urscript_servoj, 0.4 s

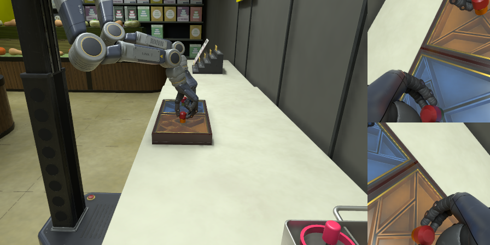R joints 32 30 -77 70 20 -59 25, 476 -87 83, -25 -6 -97, 93 25 -26, 24, tips 15 27 124, 24 67 125, 6 64 124, -10 43 56, -22 42 51. L joints -54 38 91 71 -19 -64 -65, 474 140 83, -21 14 -97, -81 52 26, 23, tips 15 -27 124, 24 -64 125, 5 -66 125, -10 -43 56, -22 -42 51. Torso joints 794. Base. Camera 502 -1108 445, -2 93 -36, 100 3 1
servoj([0.5619, 0.5183, -1.3420, 1.2283, 0.3552, -1.0278, 0.4372]) # right
rq_move(192) # right
set_thumb([0.015, 0.027, 0.124]) # right
set_index([0.024, 0.067, 0.125]) # right
set_middle([0.006, 0.064, 0.124]) # right
set_ring([-0.010, 0.043, 0.056]) # right
set_little([-0.022, 0.042, 0.051]) # right
servoj([-0.9507, 0.6559, 1.5861, 1.2440, -0.3257, -1.1083, -1.1297]) # left
rq_move(193) # left
set_thumb([0.015, -0.027, 0.124]) # left
set_index([0.024, -0.064, 0.125]) # left
set_middle([0.005, -0.066, 0.125]) # left
set_ring([-0.010, -0.043, 0.056]) # left
set_little([-0.022, -0.042, 0.051]) # left
set_torso([0.794])
set_base([0.000, 0.000, 0.0000])

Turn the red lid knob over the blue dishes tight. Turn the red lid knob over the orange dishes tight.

servoj([0.2904, 0.4633, -1.1060, 1.1767, 0.0267, -1.3434, 1.4311]) # right
rq_move(231) # right
set_thumb([0.019, 0.046, 0.118]) # right
set_index([0.022, 0.056, 0.122]) # right
set_middle([0.006, 0.059, 0.122]) # right
set_little([-0.021, 0.042, 0.051]) # right
servoj([-0.6571, 0.6461, 1.2502, 1.0303, -0.2598, -1.4339, -1.9076]) # left
rq_move(233) # left
set_thumb([0.016, -0.046, 0.118]) # left
set_index([0.023, -0.058, 0.123]) # left
set_middle([0.006, -0.058, 0.122]) # left
set_little([-0.022, -0.041, 0.051]) # left
set_base([0.000, 0.000, -0.0003])
